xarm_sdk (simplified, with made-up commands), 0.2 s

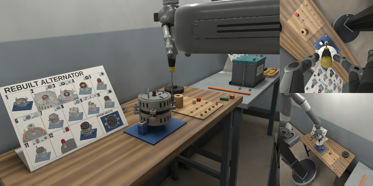R 323 -270 312, 0 0 -100, -53 85 0, 43, tips 0 -35 176, 30 125 157, 0 32 178, -30 125 157. Base. Camera 21 530 433, 47 -82 -31, -88 -48 -7
arm.set_servo_cartesian([323.4, -270.2, 312.2, -180.0, 0.0, -148.0])
arm.set_gripper_position(240)
arm.move_thumb(0.0, -34.6, 176.2)
arm.move_index(30.3, 124.6, 156.9)
arm.move_middle(0.0, 31.8, 178.0)
arm.move_ring(-30.3, 124.6, 156.9)
base.move(0.0, 0.0, 0.0)

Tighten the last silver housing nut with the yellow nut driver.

arm.set_servo_cartesian([323.9, -269.5, 312.2, -180.0, 0.0, -148.3])
arm.move_thumb(0.0, -34.5, 176.3)
arm.move_index(30.3, 124.9, 156.9)
arm.move_middle(0.0, 31.8, 178.1)
base.move(0.0, -0.1, 0.0)
